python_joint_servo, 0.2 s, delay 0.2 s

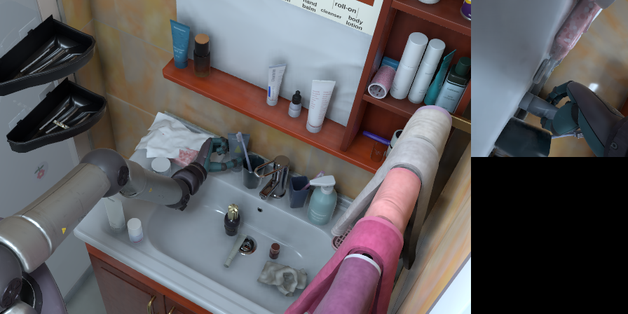R joints -32 112 -15 37 19 -49 -80, 750 271 175, 94 -29 -18, 30 95 0, 25, tips 15 27 124, 23 68 125, 6 65 125, -10 40 63, -22 39 57. Torso joints 937. Camera 113 -543 1542, 37 47 -80, 82 -57 4
arm.servo_j([-0.551, 1.951, -0.258, 0.643, 0.337, -0.855, -1.400])
arm.gripper.move(0.025)
arm.move_thumb(0.015, 0.027, 0.124)
arm.move_index(0.023, 0.068, 0.125)
arm.move_middle(0.006, 0.065, 0.125)
arm.move_ring(-0.010, 0.040, 0.063)
arm.move_little(-0.022, 0.039, 0.057)
torso.move(0.937)

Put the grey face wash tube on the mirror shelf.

arm.servo_j([-0.572, 1.914, -0.247, 0.663, 0.354, -0.839, -1.422])
arm.gripper.move(0.009)
arm.move_thumb(0.016, 0.035, 0.122)
arm.move_index(0.023, 0.064, 0.125)
arm.move_middle(0.006, 0.061, 0.124)
arm.move_ring(-0.010, 0.040, 0.059)
arm.move_little(-0.021, 0.040, 0.055)
